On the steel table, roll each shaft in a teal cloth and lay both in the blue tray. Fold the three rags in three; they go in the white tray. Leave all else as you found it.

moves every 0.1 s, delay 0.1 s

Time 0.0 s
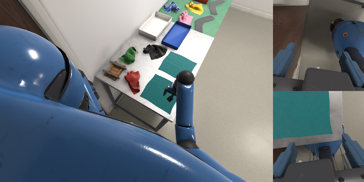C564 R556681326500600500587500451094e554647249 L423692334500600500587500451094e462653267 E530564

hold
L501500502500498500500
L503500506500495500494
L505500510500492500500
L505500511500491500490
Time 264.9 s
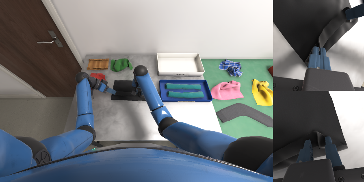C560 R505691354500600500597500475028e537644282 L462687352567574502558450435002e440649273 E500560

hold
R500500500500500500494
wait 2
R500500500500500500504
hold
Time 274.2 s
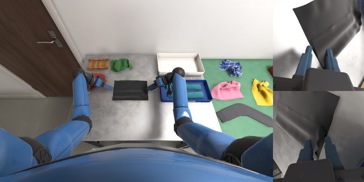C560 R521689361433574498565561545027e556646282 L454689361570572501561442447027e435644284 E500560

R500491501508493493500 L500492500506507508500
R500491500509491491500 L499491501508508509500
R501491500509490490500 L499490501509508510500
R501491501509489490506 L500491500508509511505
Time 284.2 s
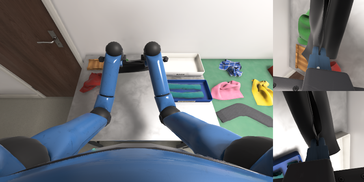C560 R517652390498588548499452588003e538638294 L473652390499588548501548412003e457639293 E500560

R509486527505500500500 L508486527505500500500
R509487528505500500500 L508487529505500500500
R510488530505500500500 L509487531505500500500
R510488532505500500500 L509488531505500501500
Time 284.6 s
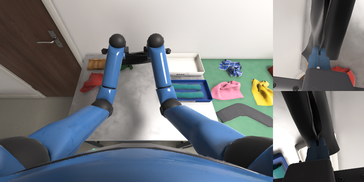C560 R520646403498584554499446584003e539633301 L477646403499584554501554416003e460633301 E500560

R510489532504501500500 L509489531504500501500
R510490531504501500500 L509490531504500500500
R509490528504500500500 L508490530504500500500
R508491525503500500500 L507491526503500500500
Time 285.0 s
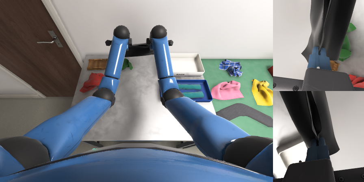C560 R524642417498581559500441581003e540626310 L481641417498581559501559419003e463624309 E500560

R507493521503500500500 L506493522503500500500
R505494517 L504494517
R503496509 L502496509
R501499502501501500500 L500499502501500500500
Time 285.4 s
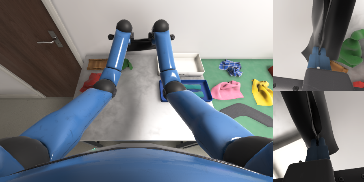C561 R527639426498579561500439579003e541619315 L483639426498579561500561421003e465616316 E500560

hold
hold
hold
hold
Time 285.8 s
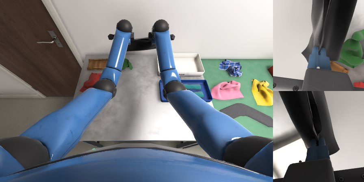C560 R527639426498579562500438579003e542619316 L483639426498579562500562421003e465616316 E500560

hold
hold
B500499500
B499494500
B498485500
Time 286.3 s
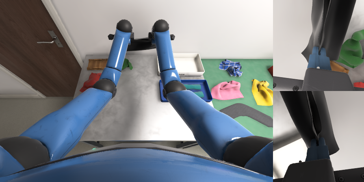C561 R527639426498579562500438579003e542619316 L483639426498579562500562421003e465616316 E500560

B498476500
B497467500
B496459500
B496453500
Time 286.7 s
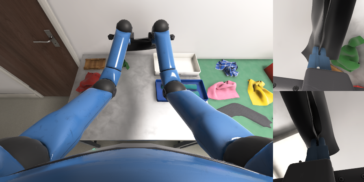C560 R528639426498579562500438579003e543619316 L484639426499579562501562421003e466616316 E500560

B496449500
B495446501
B494444501
B494442500
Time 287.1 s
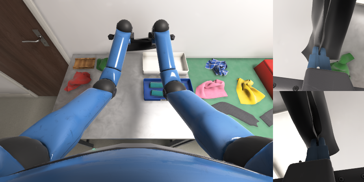C561 R527639426498579562500438579003e542619316 L483639426498579562500562421003e465616316 E500560

B495443500
B496446500
B496450500
B496455501
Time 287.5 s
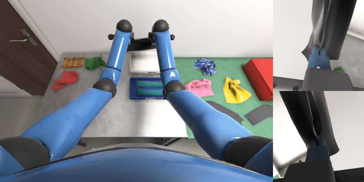C560 R527639426498579562500438579003e544619316 L483639426498579562500562421003e467616316 E500560

B496462501
B497470500
B498478500
B499487500
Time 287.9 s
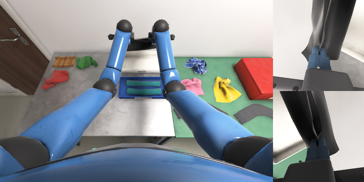C560 R527639426498579562501438579003e541619316 L483639426498579562500562421003e464616316 E500560

hold
hold
hold
hold
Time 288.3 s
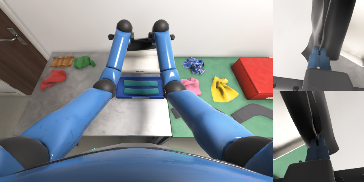C560 R527639426498579562500438579003e541619316 L483639426498579562500562421003e464616316 E500560

hold
hold
hold
hold
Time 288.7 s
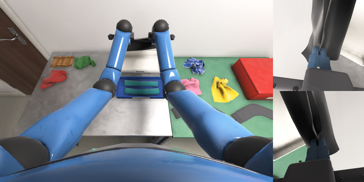C560 R527639426498579562500438579003e542619316 L483639426498579562500562421003e465616316 E500560

hold
hold
R500502499 L500502499
R501509499e500509500 L501509499e500509500
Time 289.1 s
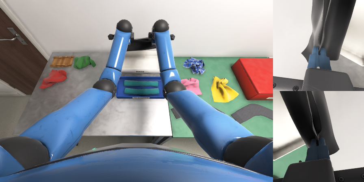C561 R527639426498579562500438579003e542619316 L483639426498579562500562421003e465616316 E500560

R501517500e500517500 L501517500e500517500
R500523500e500521500 L500523500e500521500
R500524501e500521499 L499523501e500521499
R500521500e500520500 L499520500e500520500
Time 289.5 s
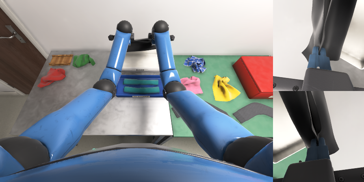C560 R527640426498579562500438579003e541619316 L483640426498579562500562421003e465616316 E500560

R500518499e500520500 L500518499e500520500
R500518499e500520500 L500518499e500520500
R500519500e500520500 L500519499e500520500
R500518500e500519500 L500518500e500519500
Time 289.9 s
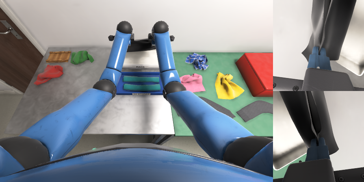C560 R527641426498579562500438579003e542620315 L483641426498579562500562421003e465617316 E500560

R500514500e500518501 L500514500e500518501
Re500511502 L500506500e500511502
hold
hold
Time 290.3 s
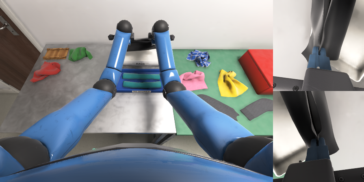C561 R527639426498579562500438579003e541619315 L483639426498579562500562421003e465616316 E500560

hold
hold
hold
hold
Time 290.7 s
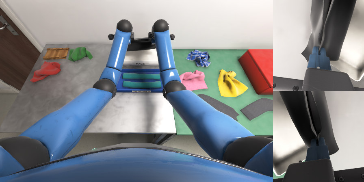C560 R527639426498579562500438579003e541619316 L483639426498579562500562421003e465616316 E500560

hold
hold
R501503505502500500500 L500502505502500500500
R501506511505500500500 L500505512505500500500
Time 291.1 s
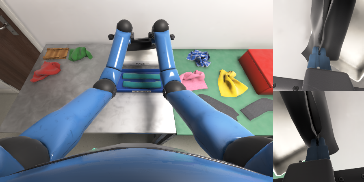C560 R527639427498578562500438579003e541619316 L483639426498578562500562422003e465616316 E500560

R501508516507500500500 L500508517507501500500
R501509518507500500500 L501509518508501501500
R501509519508501500500 L501510518508500501500
R501510517508501500500 L500510517507500500500
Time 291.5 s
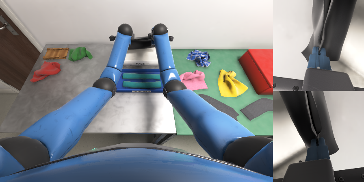C561 R527643434498572569501431572003e542618316 L484643434498572569499569428003e465615317 E500560

R500512514506500500500 L500511515506500500500
R500513511504500500500 L500512512505500500500
R500516509504500500500 L500516509504500500500
R500517507 L499518507
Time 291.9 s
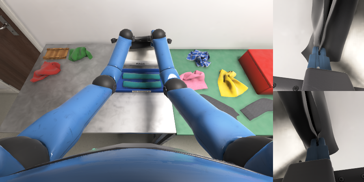C560 R527649440498567575501425567003e542617318 L484648440498566575499575434003e465612319 E500560

R500517505502500500500 L499517505502500500500
R500515502 L500515503
R500514494499500500500 L500513495499500500500
R500511486497500500500 L500510486496500500500
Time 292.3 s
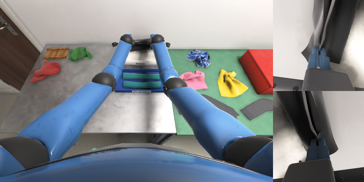C561 R527656442498565576501424565003e542616318 L484656442498565576499576435003e465610320 E500560

R500508481495500500500 L500509480494500500500
R501507479493500500500 L500507479493500500500
R501505480492500500500 L500505480493500500500
R501504482492500499500 L500504482493500500500
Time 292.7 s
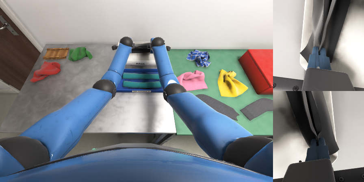C560 R528660434498571570501430571003e542621314 L484660434499571570499570429003e465616316 E500560

R500503490495500499500 L500503490495500500500
R500501497 L500501497
hold
hold
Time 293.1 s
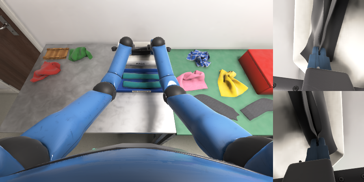C560 R528661430498575566500434575003e542623313 L484661430499575566499566425003e464619314 E500560

hold
hold
hold
R501500500
hold
hold
L500499499
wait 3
R500500494497501500500 L500501495497500501500
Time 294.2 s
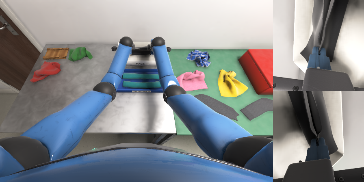C560 R528661430498575566500434575003e542623313 L484661430499575566499566425003e464619314 E500560

R500502489494501500500 L500502489494500501500
R500503486492500500500 L500502486492500500500
R500503485491500500500 L500504484491499500500
R500505485490500499500 L500506485490499500500
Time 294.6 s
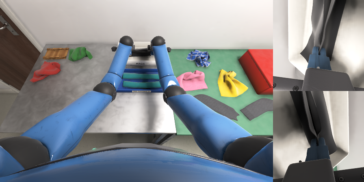C560 R528662426498580560501440580003e542623312 L484662426498580560499560420003e464619314 E500560

R500507486489500499500 L501507486489500500500
R500509487490501500500 L500508488490500500500
R501510489491501500500 L500511488491500500500
R500510490493500500500 L500511490494500500500
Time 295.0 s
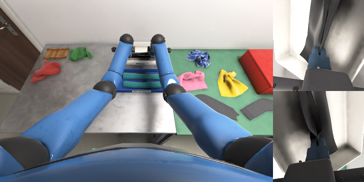C560 R528665420499588547501453588003e542622314 L484665420498588547500547412003e465617315 E500560

R500509492496500500500 L500509492496500500500
R500506495498500500500 L500505495
L500501498
hold
